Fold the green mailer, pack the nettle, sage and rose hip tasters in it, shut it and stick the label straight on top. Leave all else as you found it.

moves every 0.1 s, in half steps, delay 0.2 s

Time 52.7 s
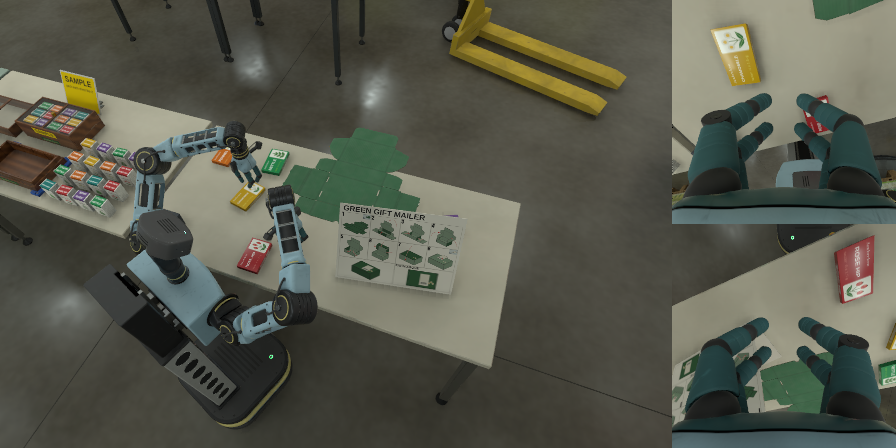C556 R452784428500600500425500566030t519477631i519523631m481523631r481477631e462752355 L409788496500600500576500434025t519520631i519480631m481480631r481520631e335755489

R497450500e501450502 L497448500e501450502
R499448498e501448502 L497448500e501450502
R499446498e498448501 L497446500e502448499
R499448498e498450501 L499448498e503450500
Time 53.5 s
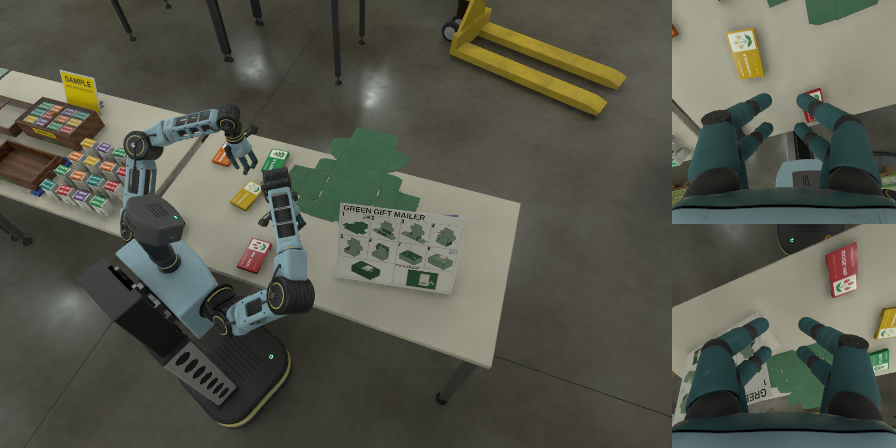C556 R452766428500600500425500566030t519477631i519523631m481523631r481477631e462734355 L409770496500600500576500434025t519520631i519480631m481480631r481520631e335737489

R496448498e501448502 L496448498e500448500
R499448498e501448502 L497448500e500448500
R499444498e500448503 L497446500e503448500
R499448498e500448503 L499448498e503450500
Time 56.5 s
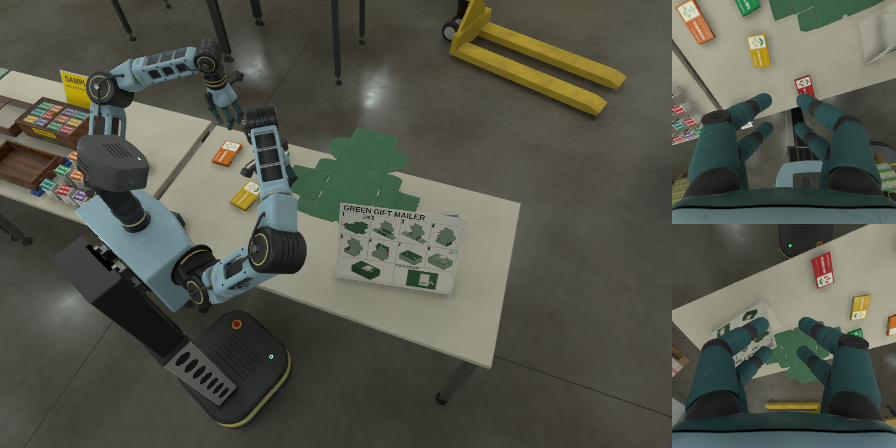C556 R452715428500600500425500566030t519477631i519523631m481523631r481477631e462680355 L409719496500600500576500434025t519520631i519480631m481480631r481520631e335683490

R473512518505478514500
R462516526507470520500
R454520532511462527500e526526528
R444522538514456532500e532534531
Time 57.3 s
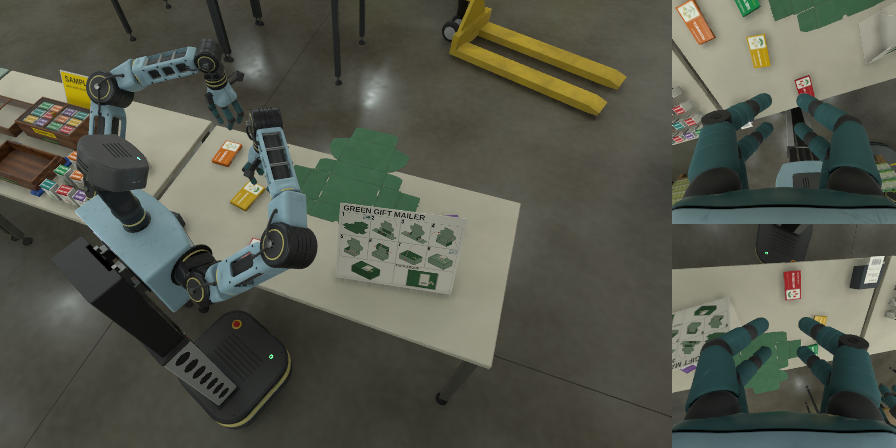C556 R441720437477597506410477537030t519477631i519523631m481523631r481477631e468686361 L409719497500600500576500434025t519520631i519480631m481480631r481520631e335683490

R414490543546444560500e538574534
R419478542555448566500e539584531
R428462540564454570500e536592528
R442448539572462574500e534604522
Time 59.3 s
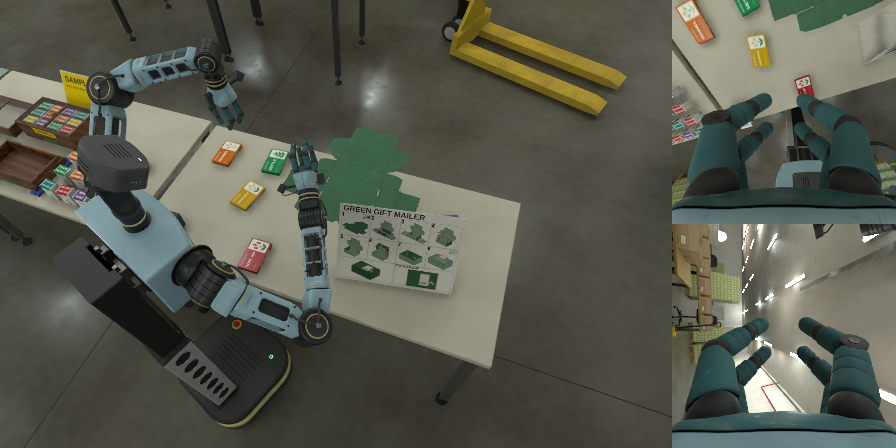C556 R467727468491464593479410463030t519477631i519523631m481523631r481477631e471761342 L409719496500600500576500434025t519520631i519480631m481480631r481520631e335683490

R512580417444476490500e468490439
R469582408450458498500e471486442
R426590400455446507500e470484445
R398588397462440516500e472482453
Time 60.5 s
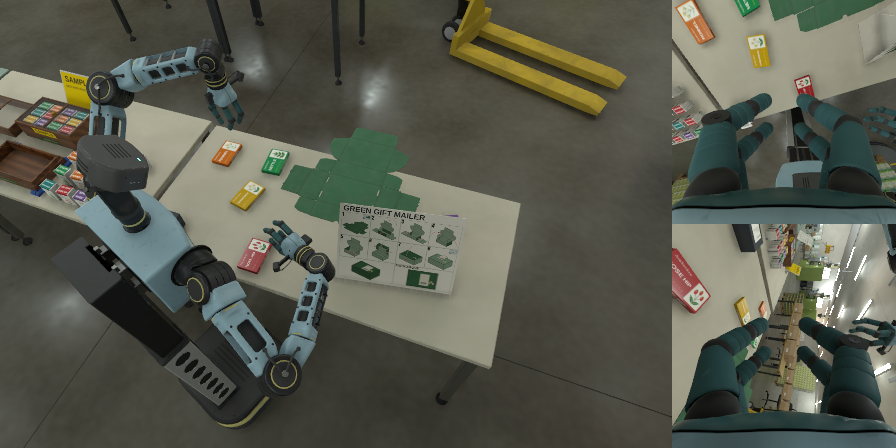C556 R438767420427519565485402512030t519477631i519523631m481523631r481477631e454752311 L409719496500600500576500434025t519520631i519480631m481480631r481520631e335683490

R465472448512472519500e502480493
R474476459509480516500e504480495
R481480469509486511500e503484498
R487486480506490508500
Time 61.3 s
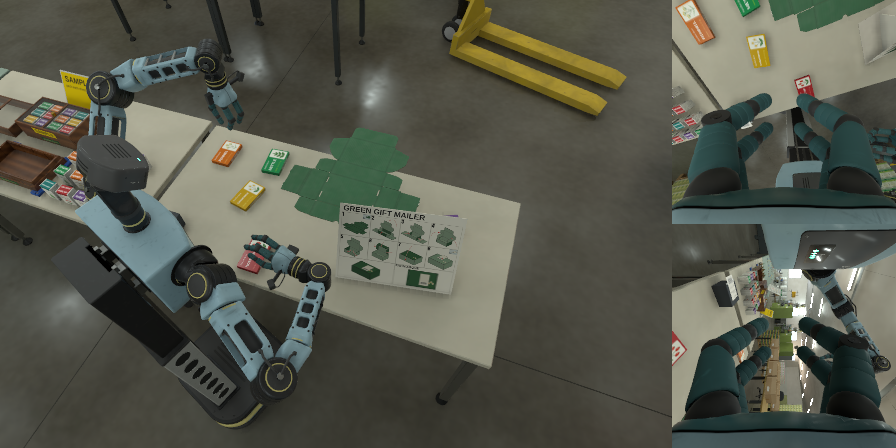C556 R429760406412500547500400500030t519477631i519523631m481523631r481477631e453748308 L409719496500600500576500434025t519520631i519480631m481480631r481520631e335683490

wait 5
L504504492495504496500
L517512479488512491500
L534522462478522481500
L550528444467532473500
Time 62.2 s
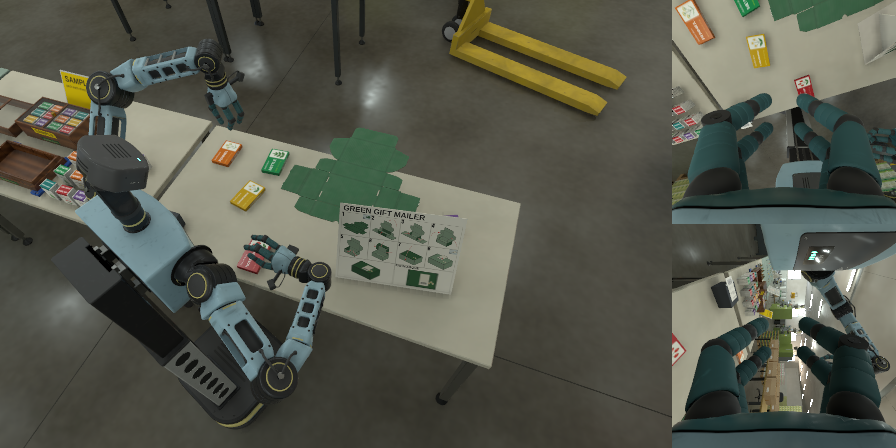C556 R429760406412500547500400500030t519477631i519523631m481523631r481477631e453748309 L410719496501600498575498433025t519520631i519480631m481480631r481520631e335683490

L564526426455540461500
R496498501 L572518410444544450500
L576500399435546439500
L577476396427542425500
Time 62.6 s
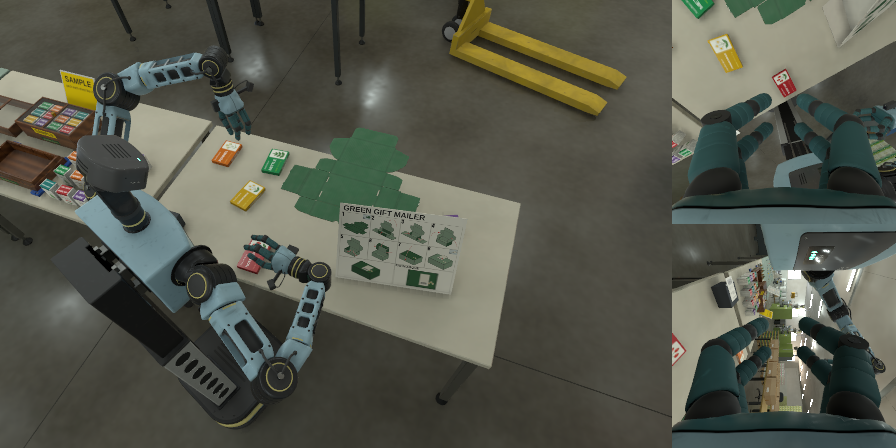C556 R429760406412500547500400500030t519477631i519523631m481523631r481477631e453748309 L420724485515596476558472423025t519521631i519479631m481479631r481520631e338691495

L573446408422532414500
L567414436416518403500
L554382479409498398500
L536352533397474395500
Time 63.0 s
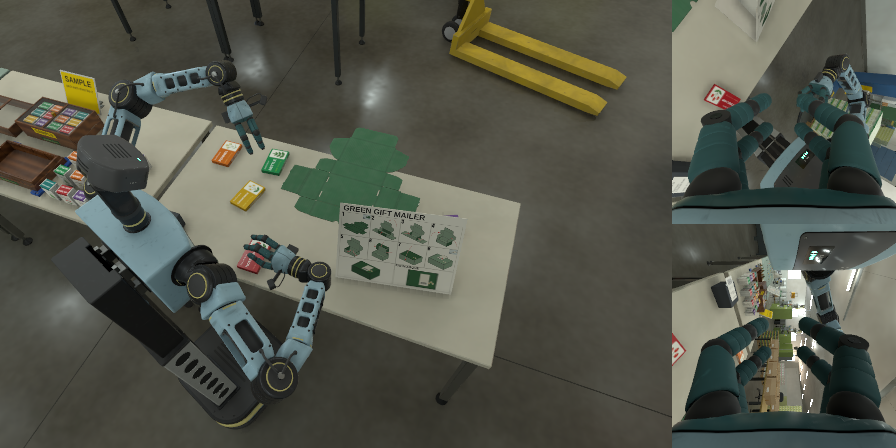C556 R429760406412500547500400500030t519477631i519523631m481523631r481477631e453748309 L433720468536570439522430432025t519521631i519479631m481479631r481520631e339702501

L513336599384450405500e447636523
L490354661378430427500e433624511
L474406706378418460500e423606501
L466480722386416492500e421596492
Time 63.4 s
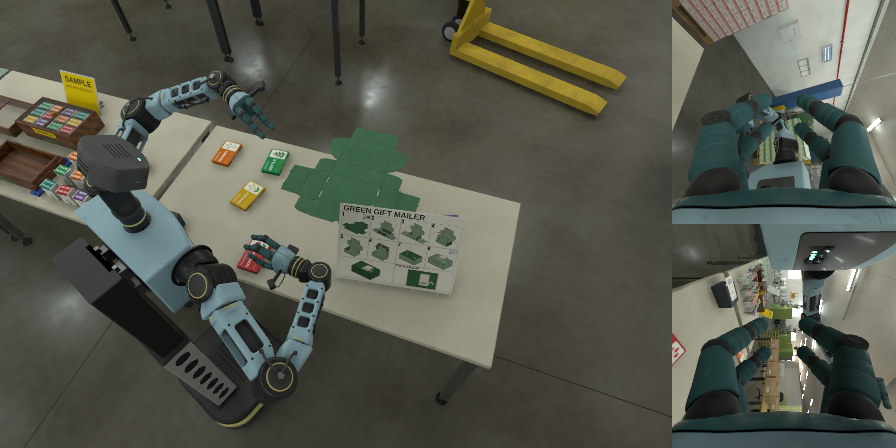C556 R429760406412500547500400500030t519477631i519523631m481523631r481477631e453748309 L442695469565495424473405483025t519521631i519479631m481479631r481520631e334724507

L465556714393422522500e418584485
L461626683402434550500e420572478
L456682637410452574500e419560474
L444716588414470588500e422548471
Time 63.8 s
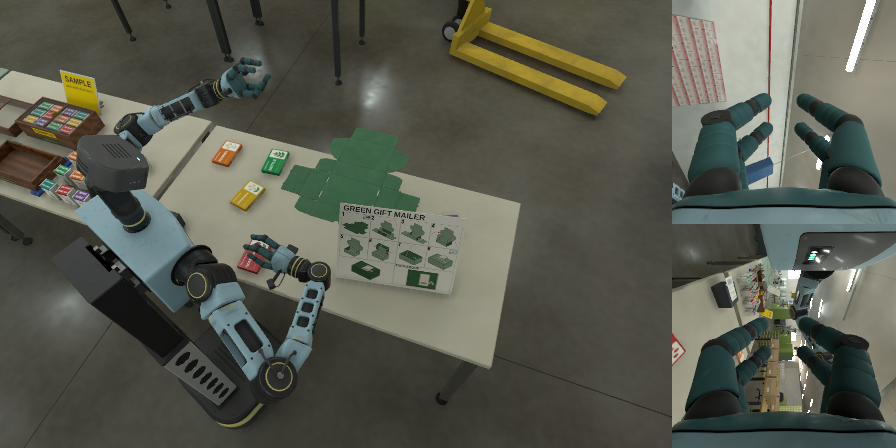C556 R429760406412500547500400500030t519477631i519523631m481523631r481477631e453748309 L438685507586452484457414529025t519521631i519479631m481479631r481520631e320739507

L430726546415484593500e431532472
L414716513418494593500e438516475
L401692490424498588500e449506479
L395666477435500583500e459498483
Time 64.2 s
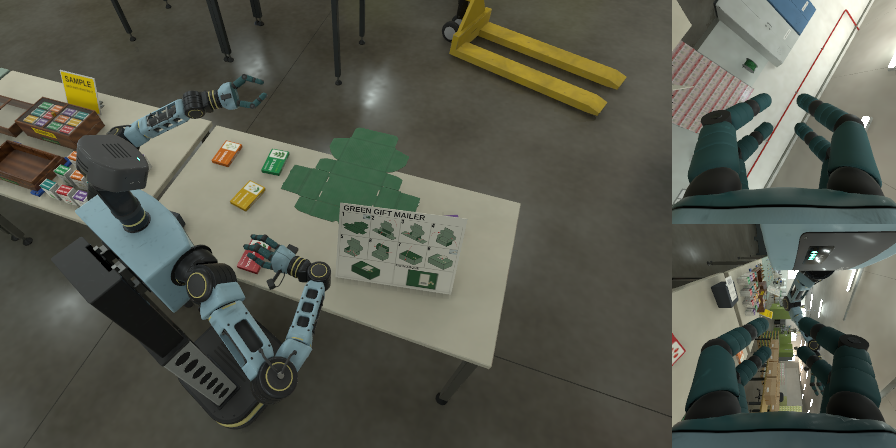C556 R429760406412500547500400500030t519477631i519523631m481523631r481477631e453748309 L430720528598500520486426566025t519521631i519479631m481479631r481520631e306748502

L391640480450498576500e469498486
L396616492464494571500e478496491
L401594505477492563500e485496494
L414572513486490554500e493496498
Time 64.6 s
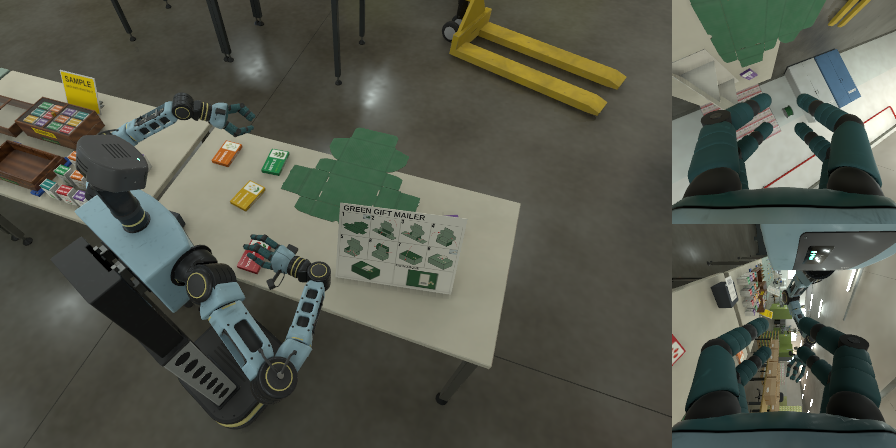C556 R429759406412500547500400500030t519477631i519523631m481523631r481477631e453748309 L412752526584553511514458590025t519521631i519479631m481479631r481520631e296748498

L430552514492490542500e496498498
L450534511495492529500
L471520505496496518500
hold
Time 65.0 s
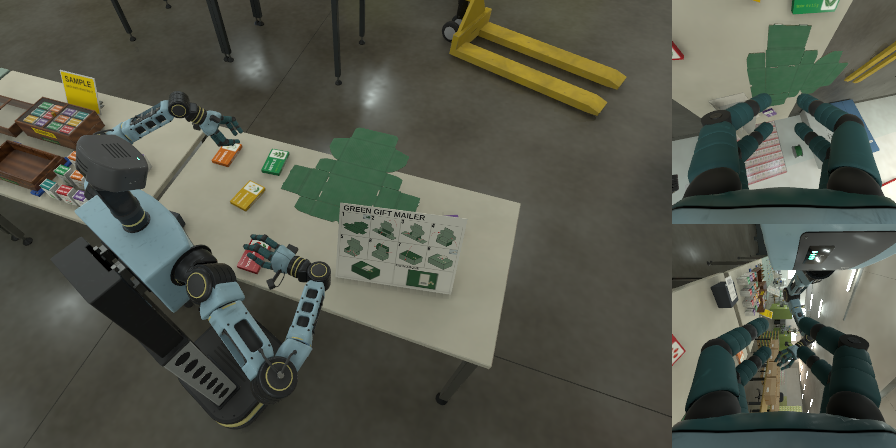C556 R429759406412500547500400500030t519477631i519523631m481523631r481477631e453747309 L396767527563578508520474594025t519521631i519479631m481479631r481520631e294747497

L494502499
hold
hold
hold
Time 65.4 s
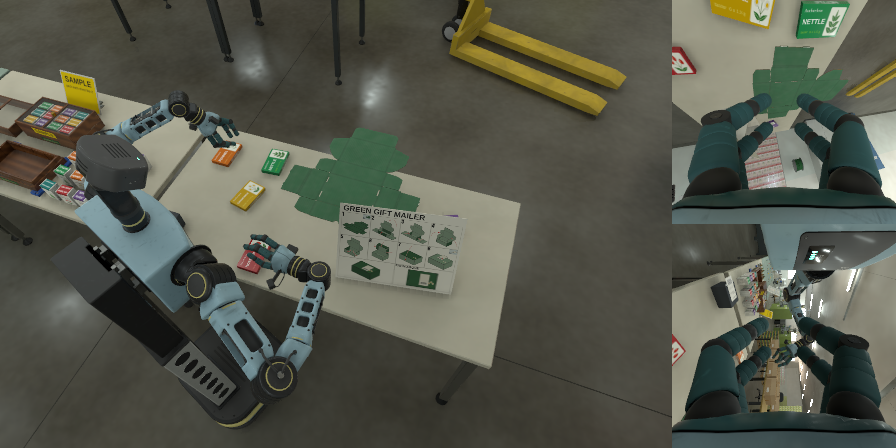C556 R429760406412500547500400500030t519477631i519523631m481523631r481477631e453747309 L393770528556582508520477595025t519521631i519479631m481479631r481520631e294747497

hold
L498498497
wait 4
B499498501
B498495503
R499500496 B497492505
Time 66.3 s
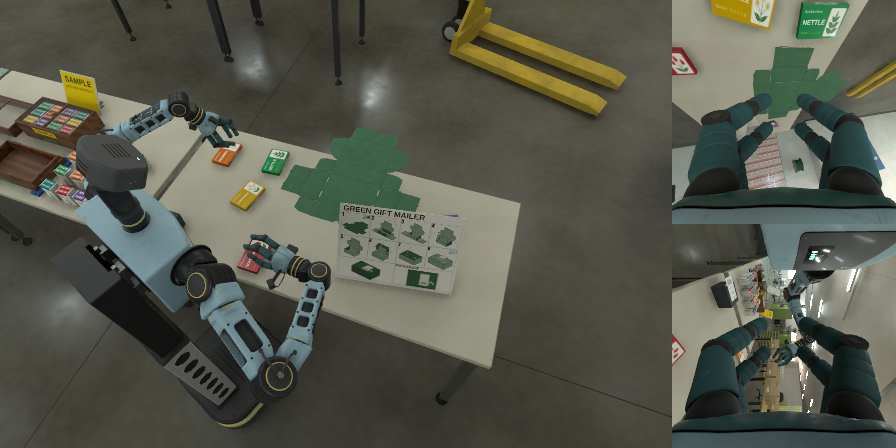C556 R429759406412500547500400500030t519477631i519523631m481523631r481477631e453747309 L392769528556582508520477595025t519521631i519479631m481479631r481520631e294747497

B496489507
B495485509
B494482511
B492478512
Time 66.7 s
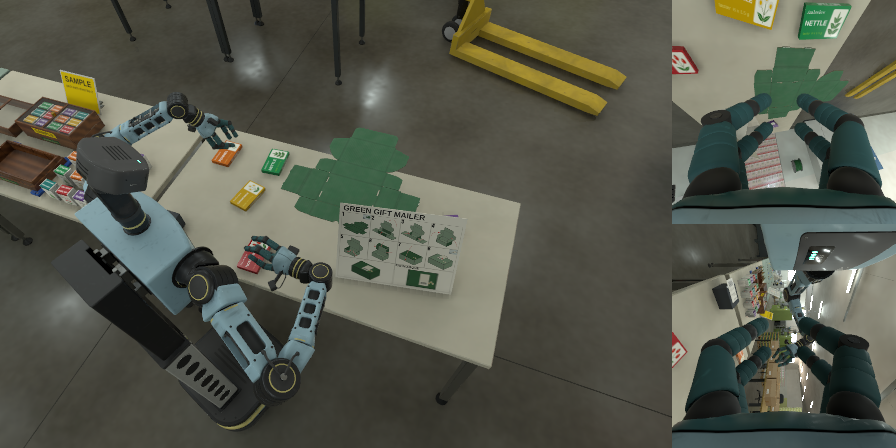C556 R430760404411500545500400500030t519477631i519523631m481523631r481477631e456747307 L392770526556582508519477596025t519521631i519479631m481479631r481520631e294747493

B491475514
B490472516
B489469519
B488466520
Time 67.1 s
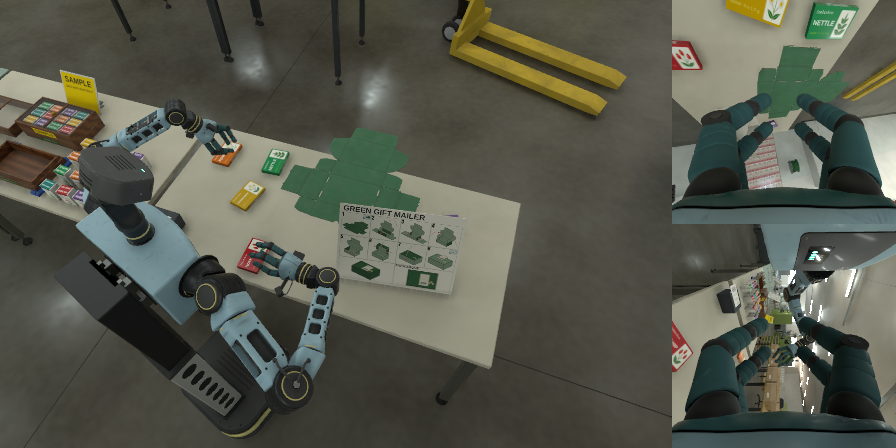C556 R434760398409500542500400500030t519477631i519523631m481523631r481477631e464747302 L392770519556582510515477596025t519521631i519479631m481479631r481520631e295747482

B488463522
B487460524
L500498497 B485457525
B484454526
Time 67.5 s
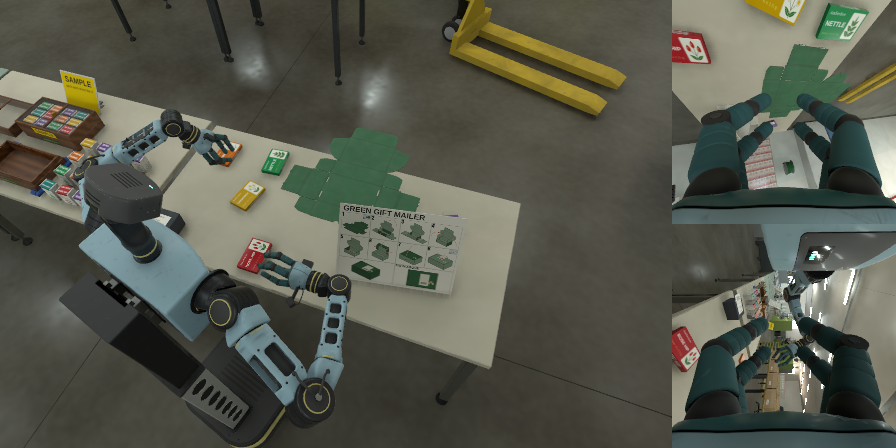C556 R441760389407500537500400500030t519477631i519523631m481523631r481477631e477747295 L391770507555582514509477597025t519521631i519479631m481479631r481520631e297747465

B484452528
B483450530
B482447531
B482444533
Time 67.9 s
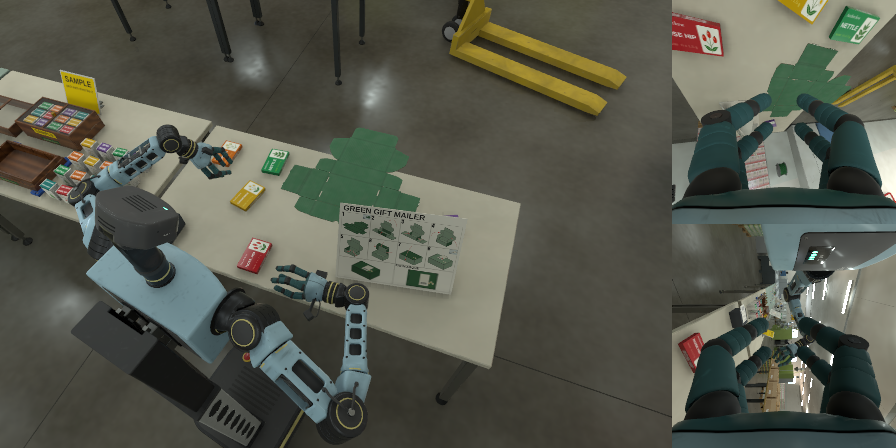C556 R452760378404500529500400500030t519477631i519523631m481523631r481477631e495747287 L393769491554582518502477597025t519521631i519479631m481479631r481520631e302747442

B481442534
B480441535
B479439536
B479437537
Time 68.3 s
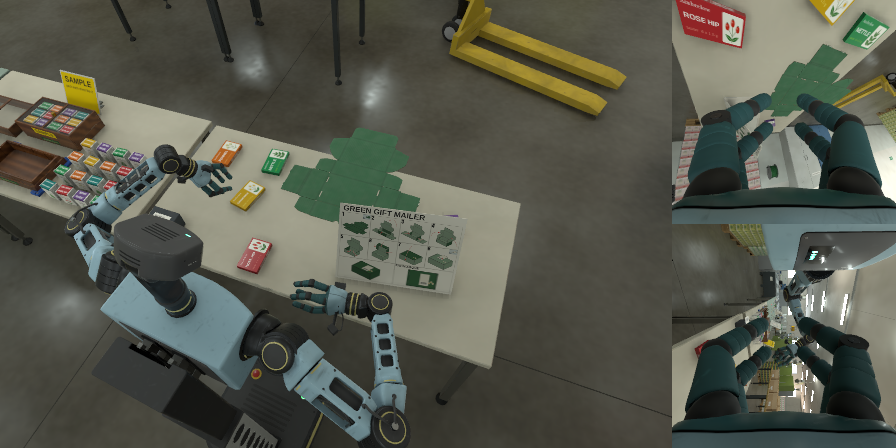C556 R465760366402500519500400500030t519477631i519523631m481523631r481477631e517747280 L395769472552582523492477597025t519521631i519479631m481479631r481520631e310747414

B479435538
B479434539
B478433539
B477431540
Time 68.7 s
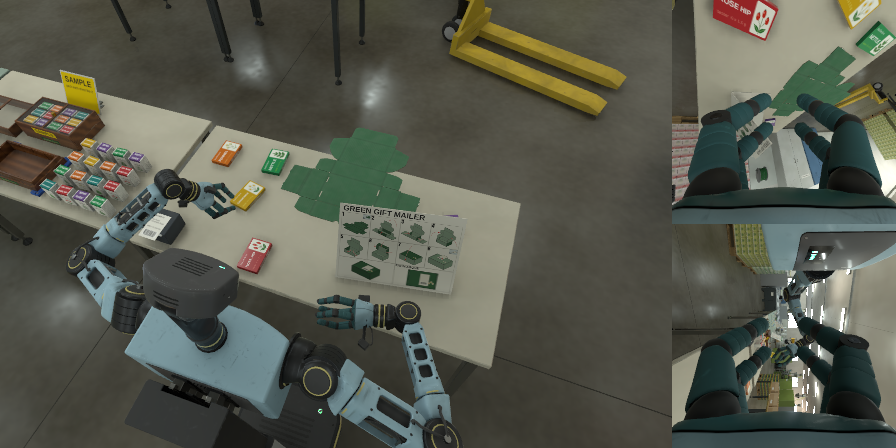C556 R482759353400500508500400500030t519477631i519523631m481523631r481477631e544747274 L401769451549582529481477596025t519521631i519479631m481479631r481520631e323747384

B477430541
B477430541
B477429541
B477428542
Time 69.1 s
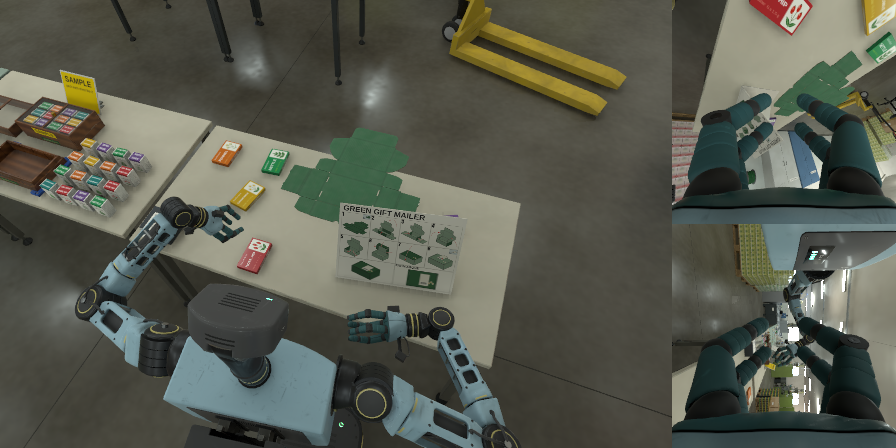C556 R503760342400500496500400500030t519477631i519523631m481523631r481477631e573747271 L410769429545582535469477592025t519521631i519479631m481479631r481520631e340747353

B477428543
B477428542
B477428542
B477428542
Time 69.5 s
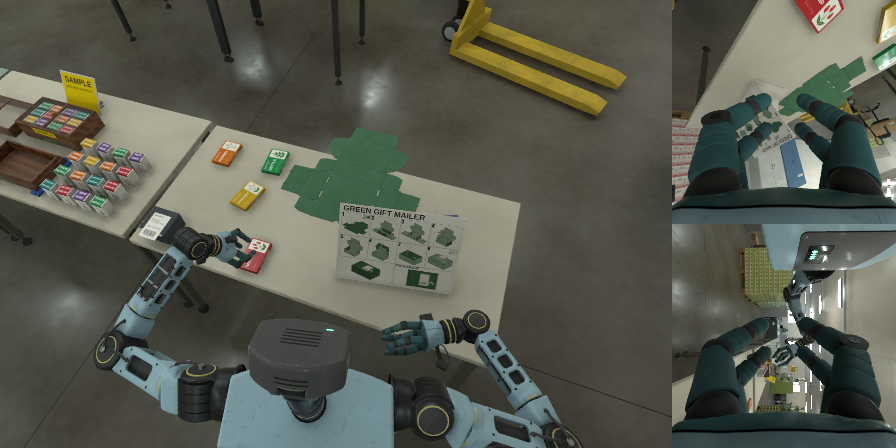C556 R525760333401500483500400500030t519477631i519523631m481523631r481477631e604747272 L422769408540582540458477588025t519521631i519479631m481479631r481520631e363747323

B477428542
B477429542
B477430541
B477431541
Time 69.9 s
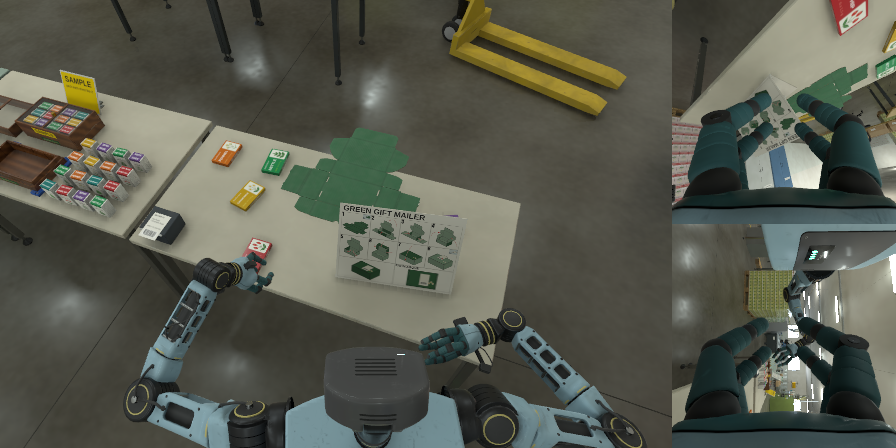C556 R549760327405500470500400500030t519477631i519523631m481523631r481477631e635747276 L437769388534582545447477582025t519521631i519479631m481479631r481520631e389747296

B477431540
B478432540
B478434539
B479435538
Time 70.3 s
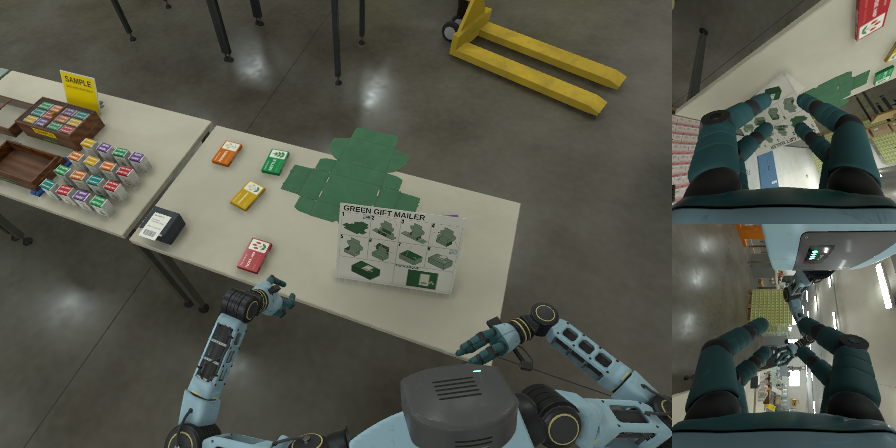C556 R575760324410500457500400500030t519477631i519523631m481523631r481477631e671747287 L455769368528582550436477573025t519521631i519479631m481479631r481520631e425747269

B479437537
B480439536
B480440535
B481442534
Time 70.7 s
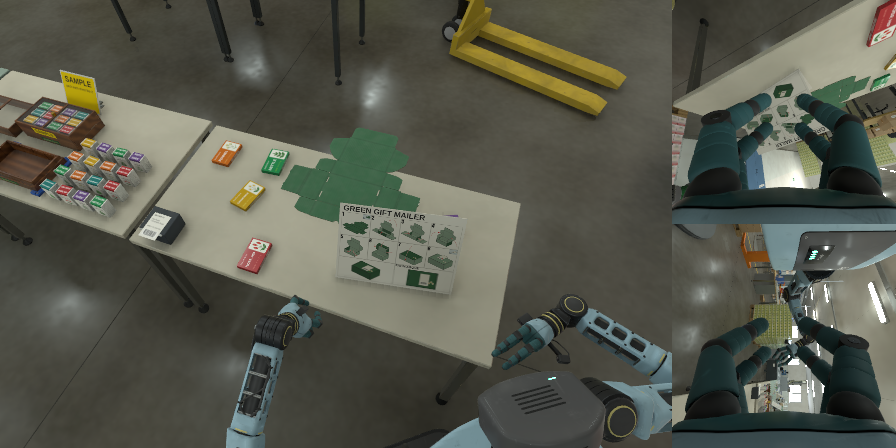C556 R594760324414500448500400500030t519477631i519523631m481523631r481477631e690747296 L471769356522582552429477566025t519521631i519479631m481479631r481520631e446747256

B481444533
B482447531
B483449530
B484452528
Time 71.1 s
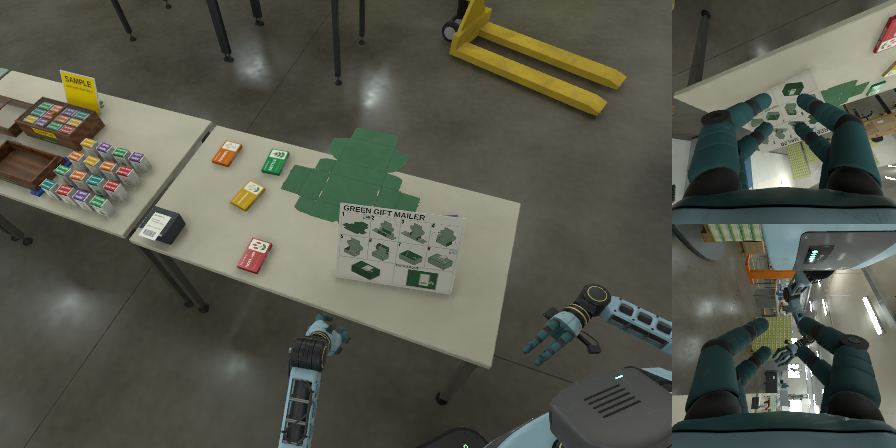C556 R614760327420500440500400500030t519477631i519523631m481523631r481477631e712747308 L488769345517582554422477559025t519521631i519479631m481479631r481520631e474747243

B485454527
B485457525
B486460524
B487463522
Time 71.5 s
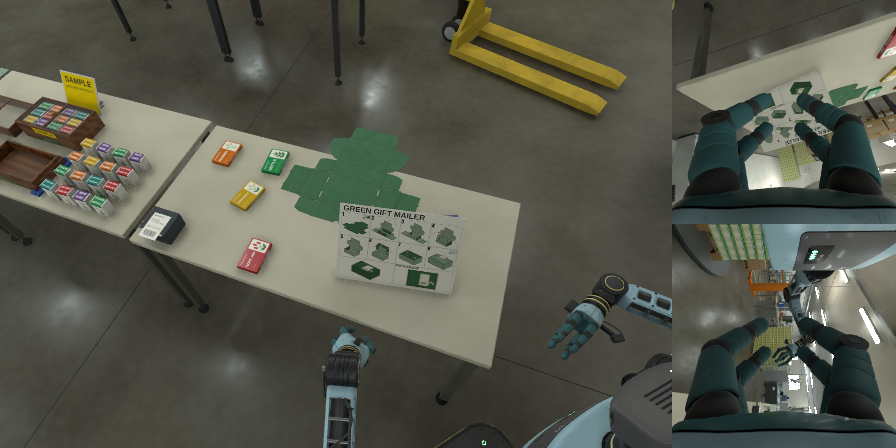C556 R630760330426500433500400500030t519477631i519523631m481523631r481477631e729747320 L503769338512582555417477552025t519521631i519479631m481479631r481520631e498747234

B488466520
B489469518
B490472517
B491475515
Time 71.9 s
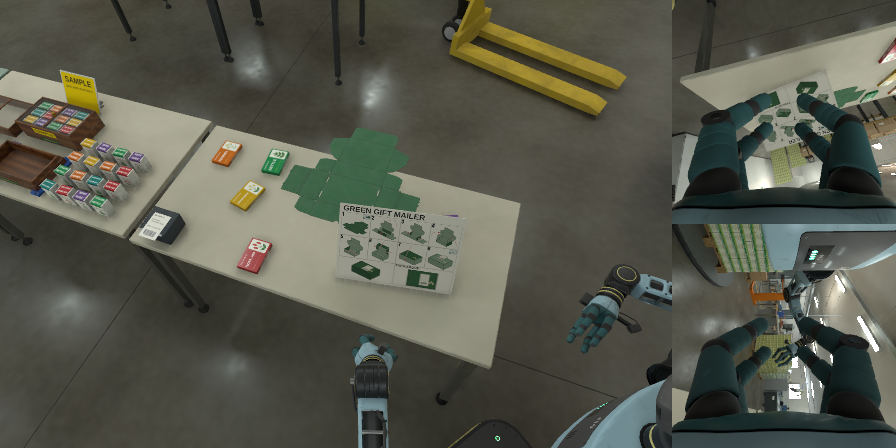C556 R642760334431500428500400500030t519477631i519523631m481523631r481477631e742747330 L515769332508582556414477546025t519521631i519479631m481479631r481520631e517747229

B492478513
B494481511
B495485509
B496488507
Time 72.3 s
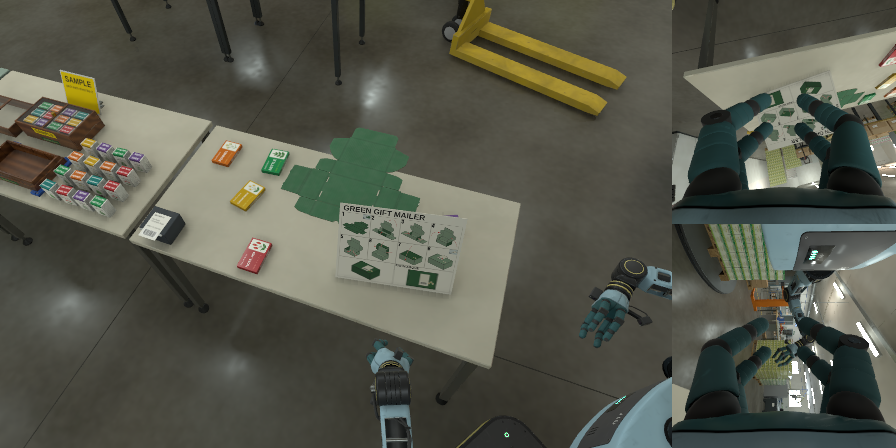C556 R650760337434500425500400500030t519477631i519523631m481523631r481477631e750747338 L523769329505582556412477542025t519521631i519479631m481479631r481520631e530747226

B497491505
B498495503
hold
B500498501
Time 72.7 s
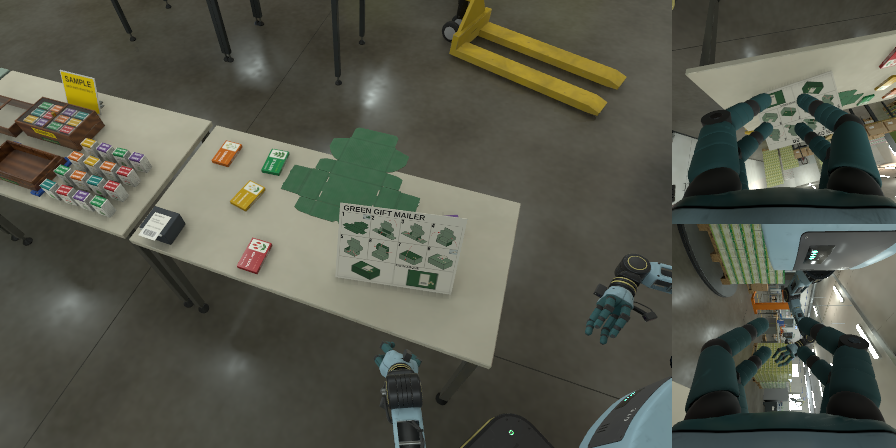C556 R654760338436500423500400500030t519477631i519523631m481523631r481477631e754747342 L527769328504583556411477540025t519521631i519479631m481479631r481520631e537747225

B501494502
B502490504
B503487505
B503483507
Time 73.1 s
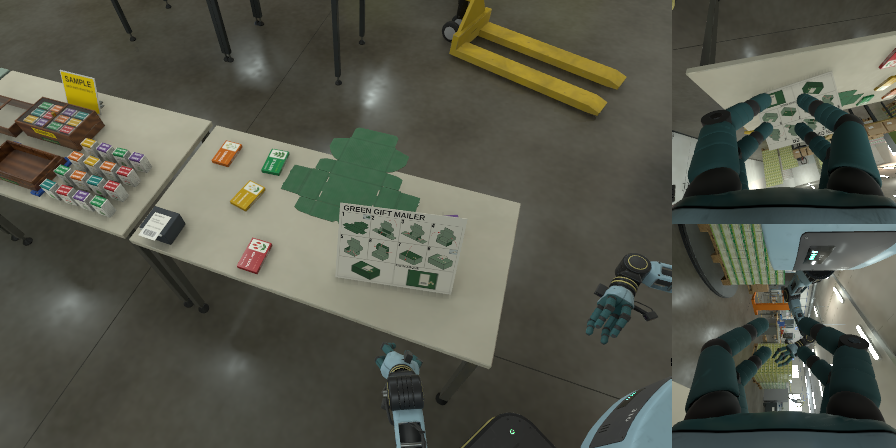C556 R655759339436500423500400500030t519477631i519523631m481523631r481477631e756747345 L528770328504582557411477539025t519521631i519479631m481479631r481520631e539747226

B504479508
B505476510
B506473511
B506469513
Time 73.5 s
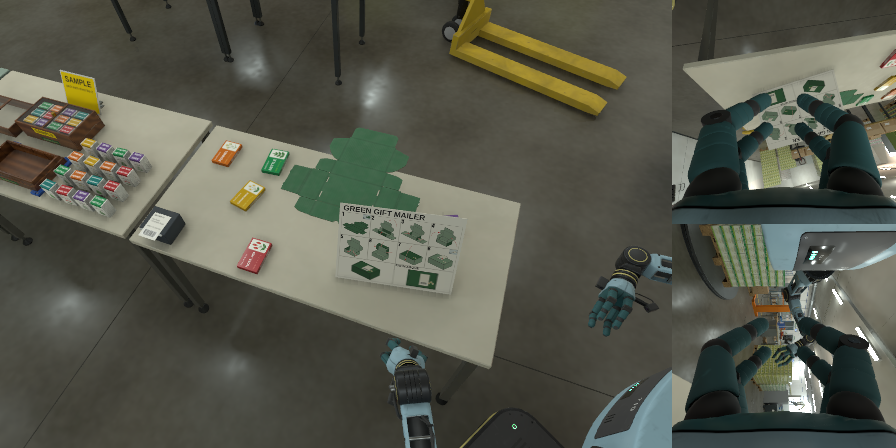C556 R658760344438500422500400500030t519477631i519523631m481523631r481477631e759747351 L531769331503582557410477537025t519521631i519479631m481479631r481520631e544747228

B507466514
B508463515
B509459516
B509456518
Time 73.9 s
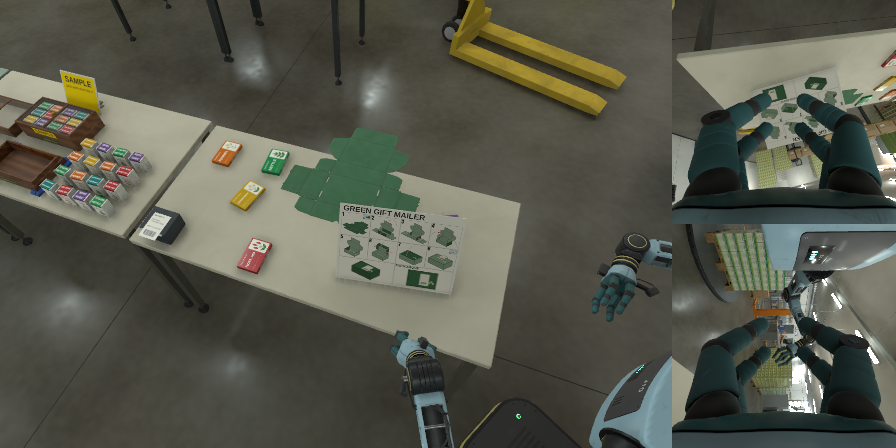C556 R664760354441500419500400500030t519477631i519523631m481523631r481477631e764747365 L538770336501582557409477534025t519521631i519479631m481479631r481520631e554747234

B509453519
B510451520
B511448521
B512446522
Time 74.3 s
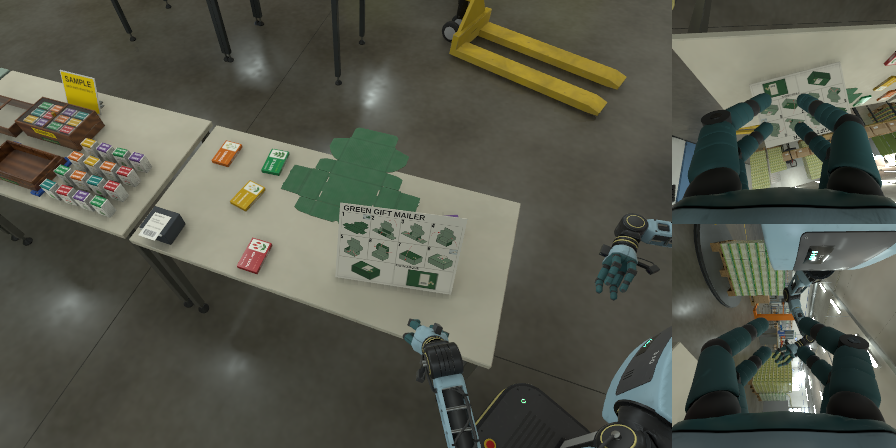C556 R672760369445500416500400500030t519477631i519523631m481523631r481477631e771747385 L547770345498582557407477529025t519521631i519479631m481479631r481520631e569747244

B512443523
B513441524
B513439525
B514438526
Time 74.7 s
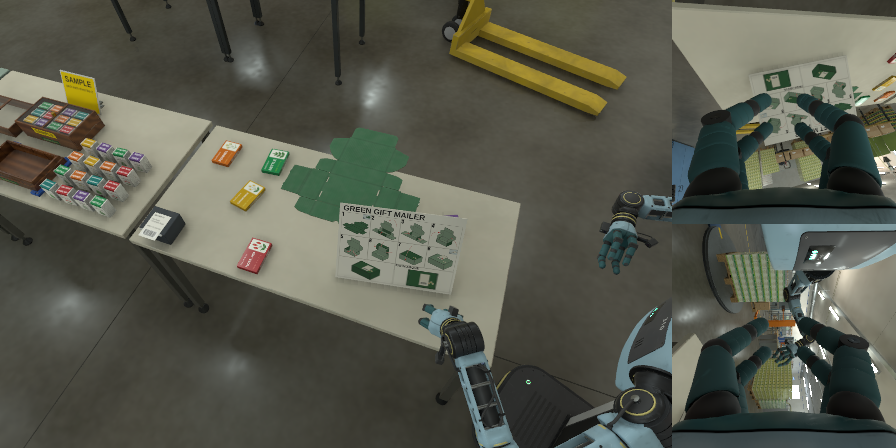C556 R680760389451500413500400500030t519477631i519523631m481523631r481477631e778747411 L557770355494582556405477523025t519521631i519479631m481479631r481520631e586747256

B514436527
B514434527
B514433527
B515432528
